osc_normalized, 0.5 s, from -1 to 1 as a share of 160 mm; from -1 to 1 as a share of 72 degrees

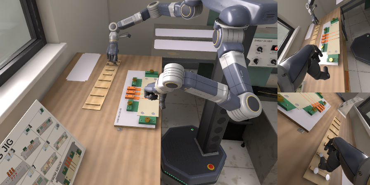R 525 -354 850, 0 0 -100, 26 97 0, 15, tips 17 26 106, 17 68 108, 6 43 74, -10 40 66, -22 39 59. L 390 298 996, 0 0 -100, -25 97 0, 25, tips 16 -19 107, 16 -74 108, 6 -44 74, -10 -40 66, -21 -39 59. Base. Camera 589 978 1578, -14 -79 -60, -99 17 1

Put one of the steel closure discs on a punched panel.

[0.002, -0.002, -0.107, 0.006, -0.006, 0.000, 0.68, 0.000, 0.000, 0.000, 0.000, 0.000, 0.000, 0.000, 0.000, 0.000, 0.000, 0.000, 0.000, 0.000, 0.000, 0.000, 0.000, 0.000, 0.000, 0.000, 0.000, 0.000, 0.48, 0.000, 0.000, 0.000, 0.000, 0.000, 0.000, 0.000, 0.000, 0.000, 0.000, 0.000, 0.000, 0.000, 0.000, 0.000, 0.000, 0.000, 0.000]
